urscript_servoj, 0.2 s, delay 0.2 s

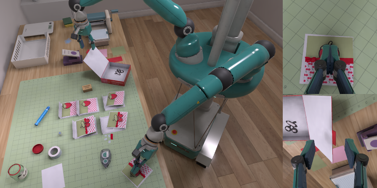R joints 45 26 69 -15 71 -62, 388 -609 198, 0 0 -100, 33 -94 0, 52. L joints -20 85 38 -48 30 40, 767 -62 29, 63 -11 -77, -17 -99 0, 0. Torso joints 499. Camera 1005 118 862, -55 -34 -76, -52 85 0
servoj([0.7927, 0.4563, 1.2047, -0.2544, 1.2399, -1.0803]) # right
rq_move(116) # right
servoj([-0.3431, 1.4922, 0.6641, -0.8362, 0.5162, 0.6916]) # left
rq_move(255) # left
set_torso([0.499])

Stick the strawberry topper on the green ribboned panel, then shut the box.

servoj([-0.3413, 1.4981, 0.6586, -0.8354, 0.5150, 0.6896]) # left
